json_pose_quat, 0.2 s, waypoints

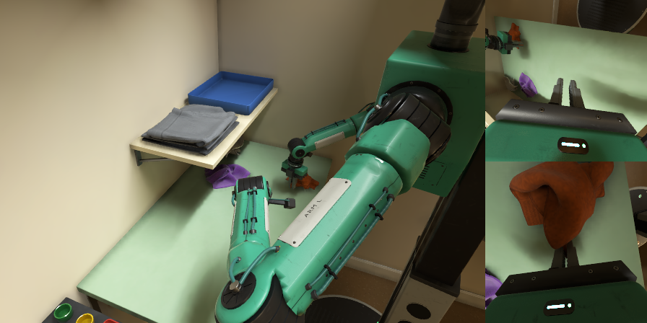R 463 -280 29, 0 -1 -100, -99 15 0, 5. L 373 201 269, 8 -49 -87, -15 85 -50, 13. Base. Camera 63 836 953, 43 -71 -56, -85 -53 2
{"right": {"position": [0.463, -0.280, 0.029], "rotation": [0.001, 0.654, -0.757, 0.004], "gripper": 0.005}, "left": {"position": [0.373, 0.201, 0.269], "rotation": [0.021, -0.084, 0.962, -0.258], "gripper": 0.013}, "base": [0.000, 0.000, 0.000]}

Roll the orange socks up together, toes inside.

{"right": {"position": [0.465, -0.282, 0.052], "rotation": [0.001, 0.653, -0.757, 0.002]}, "left": {"position": [0.373, 0.200, 0.269]}}
